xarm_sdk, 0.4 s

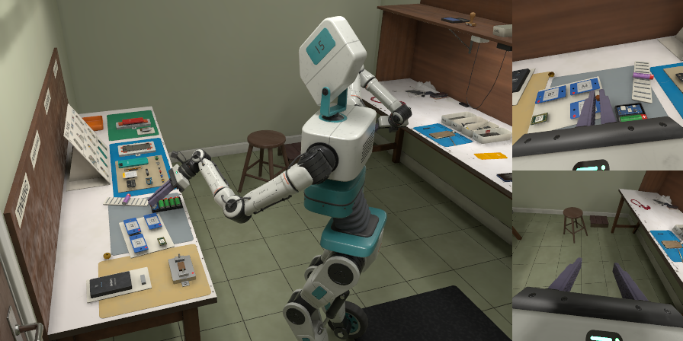R -5 -614 151, 41 -66 -62, -85 -53 0, 76. L 684 314 82, 58 56 -60, 69 -72 0, 10. Base. Camera -365 1521 1035, 39 -79 -47, -90 -44 -1
right.set_servo_cartesian([-5.3, -614.1, 151.1, -179.9, -51.4, -58.2])
right.set_gripper_position(504)
left.set_servo_cartesian([683.8, 314.1, 81.8, -179.5, -53.4, 43.3])
left.set_gripper_position(69)
base.move(0.0, 0.0, 0.0)

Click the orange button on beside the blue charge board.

right.set_servo_cartesian([-5.4, -614.0, 151.2, -179.8, -51.4, -58.2])
left.set_servo_cartesian([721.9, 247.1, 63.8, -179.5, -53.4, 42.3])
left.set_gripper_position(0)
